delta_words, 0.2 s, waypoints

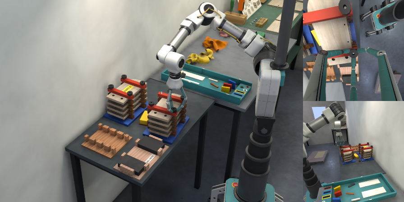R 119 1242 1712, 0 100 0, 41 0 -91, 26, tips 0 -19 198, 16 10 198, -17 9 199. Base. Camera 1437, 0 57 82, 100 0 0

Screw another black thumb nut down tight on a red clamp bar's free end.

R right 0 cw 36 close 15t500508498i488494496m511492496 B500500500
